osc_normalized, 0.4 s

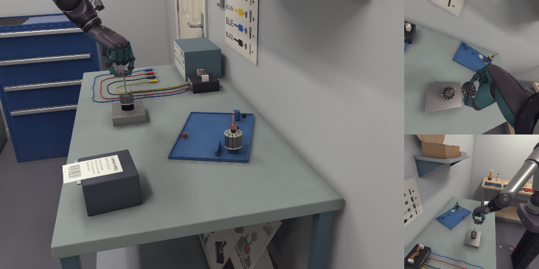R 504 182 164, 4 4 -100, 81 -59 1, 25, tips 15 20 124, 15 74 125, 6 45 62, -10 42 56, -22 42 51. Base. Camera 386 -955 469, 27 86 -42, 95 -32 -4

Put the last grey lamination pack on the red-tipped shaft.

[-0.018, 0.006, -0.003, 0.000, 0.000, 0.000, 0.81, 0.000, 0.000, 0.000, 0.000, 0.000, 0.000, 0.000, 0.000, 0.000, 0.000, 0.000, 0.000, 0.000, 0.000, 0.000, 0.000, 0.000, 0.000]
